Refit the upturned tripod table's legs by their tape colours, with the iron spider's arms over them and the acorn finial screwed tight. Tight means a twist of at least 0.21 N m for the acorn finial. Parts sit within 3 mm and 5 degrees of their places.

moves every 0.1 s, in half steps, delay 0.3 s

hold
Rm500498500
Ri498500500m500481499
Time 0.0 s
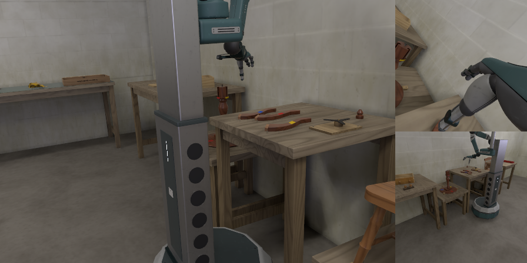C515 R560536648521588543546452575096t515488623i521606624m504606625e554420629

Ri496500500m500456485
Ri495500500m501446462
Rm502460457
Ri498500500m502483470
hold
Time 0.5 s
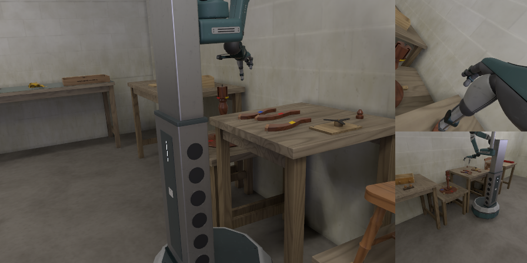C515 R560536648521588543546452575080t515488623i517606624m504560608e554420629

Rm500499494
Rm500500495
B499500498
B497500494
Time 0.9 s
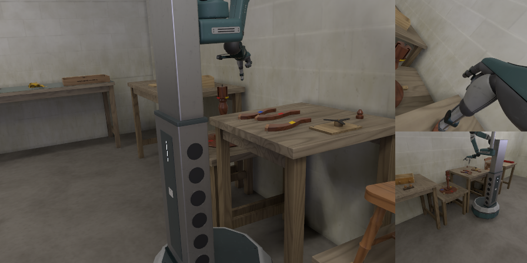C515 R560536648521588543546452575072t515488623i516605624m506543578e554420629

B494500488
B492500481
B489500474
R501500498 B486500468
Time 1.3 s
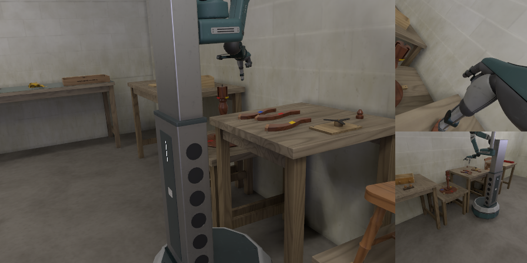C515 R561536647522588543547452574072t515488623i516605624m506544574e554420627

B483501462
B480501457
B478501452
B476501448
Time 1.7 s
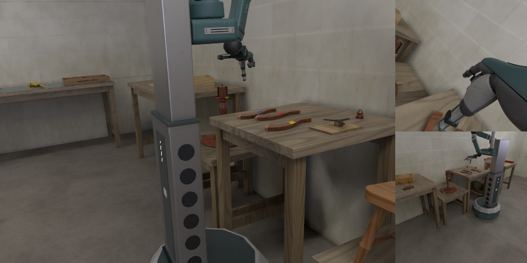C515 R563536639526588540554452570072t515488623i516605624m506544574e555420620

B474501442
R503500499 B471502437
B469502432
B467502429
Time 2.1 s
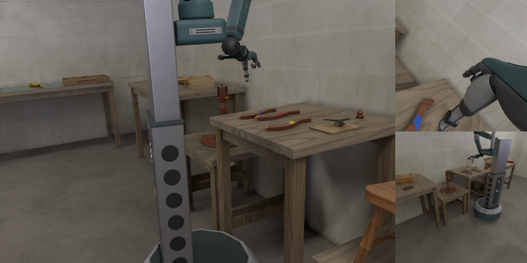C515 R566536625532588536564452561072t515488623i516605624m506544574e555420608

R500498500500500500500 B466502427
B465503422
B464503419
B463503419
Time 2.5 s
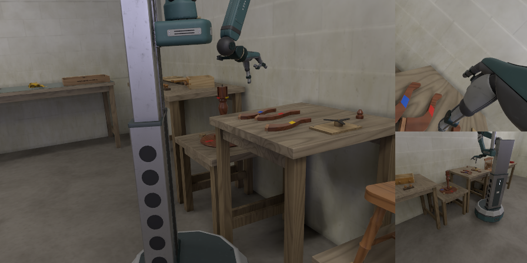C515 R567536605538588528575452546072t515488623i516605624m506544574e552420591

B462503418
B461503415
B460503414
B460504413
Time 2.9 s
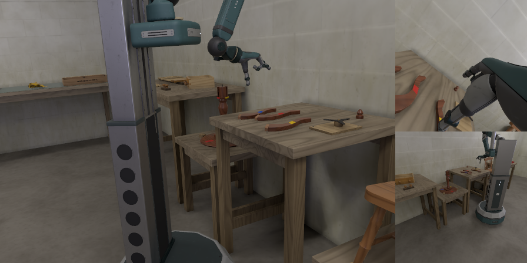C515 R562536583544588518584452526072t515488623i516605624m506544574e545420572

B461504413
B461504416
B461503418
B462503418
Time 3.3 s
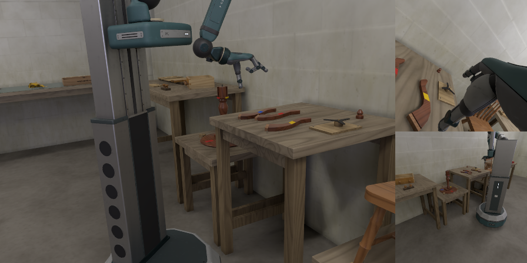C515 R551536561548588506588452503072t515488623i516605624m506544574e532420555

B463503418
B464503421
B465503424
B466503427
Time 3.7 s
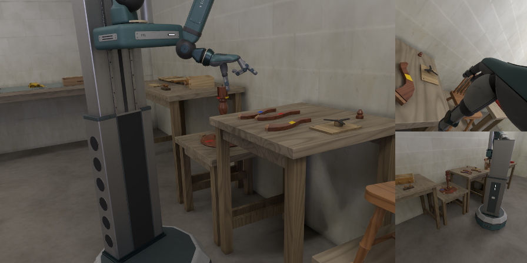C515 R536536544548588494586452482072t515488623i516606624m506544574e515420544

B468503431
B470503436
R500502500 B472502440
B474502445
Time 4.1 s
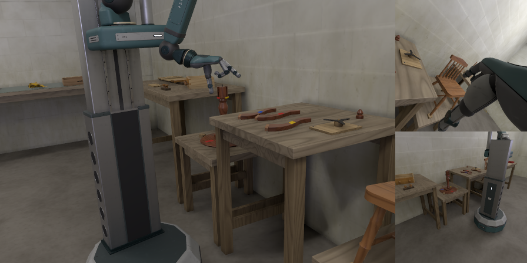C515 R519536532545588484580452463072t515488623i516606624m506544574e499420536

B477502449
B479502453
B481502460
B484502465
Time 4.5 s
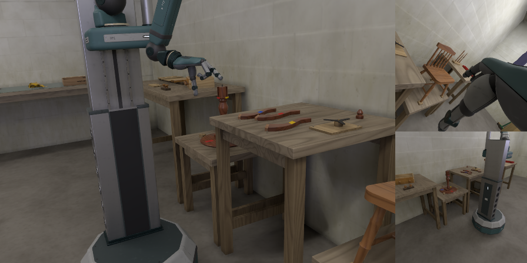C515 R504536526542588476572452450072t515488623i516605624m506544574e485420533

B487502471
R502500501 B489501477
B492501482
B495501488
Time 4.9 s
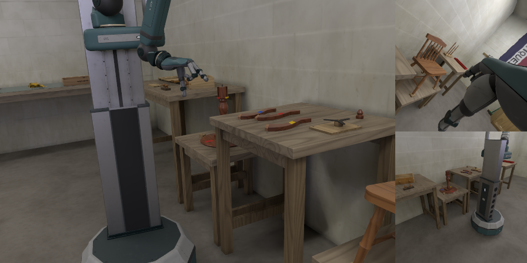C515 R494536524539588472566452442072t515488623i516605624m506544574e476420533

R500500500500500500500
B498501501
B495501510
B489501521
